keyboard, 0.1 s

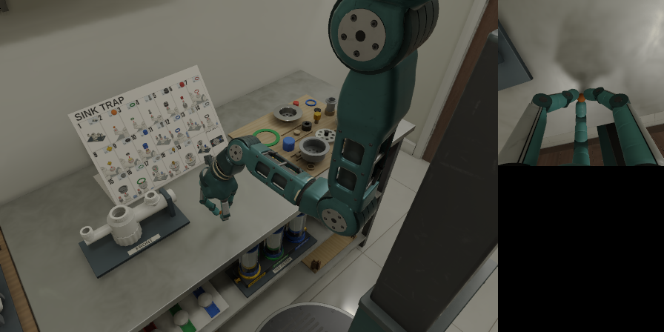R -90 744 622, -1 100 0, 99 1 -15, 10, tips 0 -13 152, 12 7 152, -12 7 152. Base. Camera 783, -1 68 73, 100 2 0

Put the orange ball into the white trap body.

> a15 r12 s5 q2 x10
